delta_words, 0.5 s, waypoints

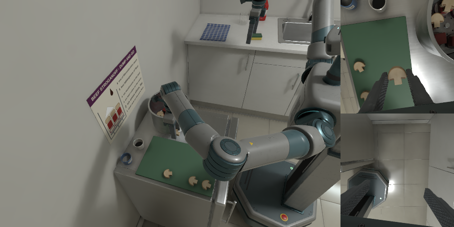R 436 596 1155, 0 100 0, 48 0 88, 128. L -40 772 600, 1 100 0, 33 0 95, 43. Base. Camera 939, -6 73 68, 100 9 0

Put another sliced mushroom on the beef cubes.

R right 1 away 1 tipaway 0 L left 11 up 25 away 177 tipaway 0 close 1 B500500500
